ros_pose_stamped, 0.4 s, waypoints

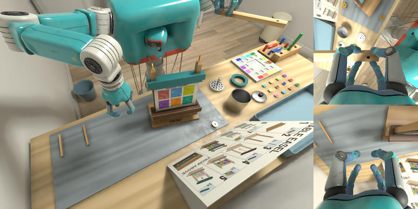R 476 -291 225, 0 -1 -100, 82 57 -1, 38, tips 0 -26 123, 26 0 123, 0 26 123, -26 0 123. L 340 149 398, 10 -1 -99, -28 -96 -2, 33, tips 0 24 122, 24 0 122, 0 -23 122, -22 0 123. Base. Camera 772 -273 646, -52 19 -83, 37 93 -2
right_pose: {position: {x: 0.4760, y: -0.2909, z: 0.2254}, orientation: {x: -0.462, y: -0.887, z: 0.003, w: 0.000}}
right_gripper: {position: 0.0382}
right_thumb: {thumb_x: 0.0000, thumb_y: -0.0257, thumb_z: 0.1230}
right_index: {index_x: 0.0259, index_y: 0.0000, index_z: 0.1232}
right_middle: {middle_x: 0.0000, middle_y: 0.0258, middle_z: 0.1232}
right_ring: {ring_x: -0.0258, ring_y: 0.0000, ring_z: 0.1232}
left_pose: {position: {x: 0.3404, y: 0.1490, z: 0.3980}, orientation: {x: -0.988, y: 0.143, z: -0.052, w: 0.001}}
left_gripper: {position: 0.0334}
left_thumb: {thumb_x: 0.0000, thumb_y: 0.0241, thumb_z: 0.1219}
left_index: {index_x: 0.0243, index_y: 0.0000, index_z: 0.1224}
left_middle: {middle_x: 0.0000, middle_y: -0.0227, middle_z: 0.1225}
left_ring: {ring_x: -0.0225, ring_y: 0.0000, ring_z: 0.1226}
base: {forward: 0.0000, left: 0.0000, turn_left: 0.000}

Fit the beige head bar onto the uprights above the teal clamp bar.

right_pose: {position: {x: 0.4762, y: -0.2910, z: 0.2253}, orientation: {x: -0.463, y: -0.886, z: 0.003, w: -0.003}}
right_gripper: {position: 0.0383}
right_thumb: {thumb_x: 0.0000, thumb_y: -0.0259, thumb_z: 0.1230}
right_index: {index_x: 0.0262, index_y: 0.0000, index_z: 0.1233}
right_middle: {middle_x: 0.0000, middle_y: 0.0262, middle_z: 0.1233}
right_ring: {ring_x: -0.0261, ring_y: 0.0000, ring_z: 0.1233}
left_pose: {position: {x: 0.3416, y: 0.1345, z: 0.4163}, orientation: {x: -0.927, y: 0.369, z: -0.060, w: 0.015}}
left_gripper: {position: 0.0186}
left_thumb: {thumb_x: 0.0000, thumb_y: 0.0005, thumb_z: 0.1084}
left_index: {index_x: -0.0107, index_y: 0.0000, index_z: 0.1004}
left_middle: {middle_x: 0.0010, middle_y: 0.0103, middle_z: 0.1005}
left_ring: {ring_x: 0.0125, ring_y: 0.0000, ring_z: 0.0990}
base: {forward: -0.0007, left: 0.0000, turn_left: 0.000}
